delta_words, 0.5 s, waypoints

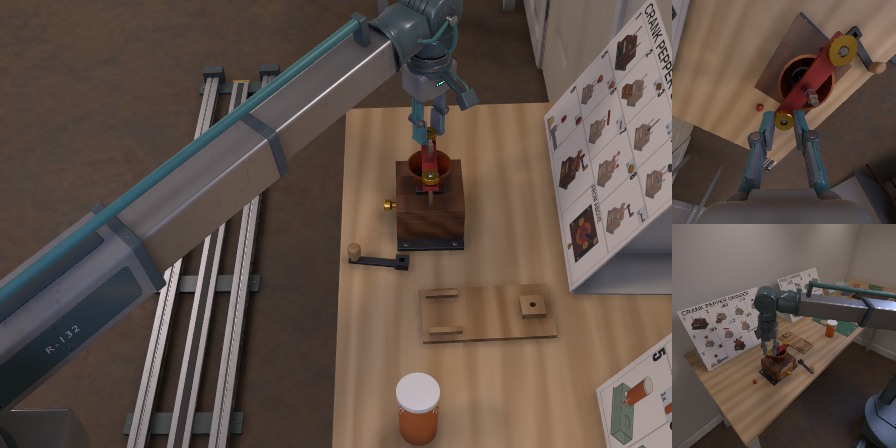R 85 943 1083, 0 100 0, -81 0 -59, 24. Camera 1096, -5 73 68, 100 7 0

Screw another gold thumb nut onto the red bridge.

R left 1 down 1 away 1 cw 69 close 11
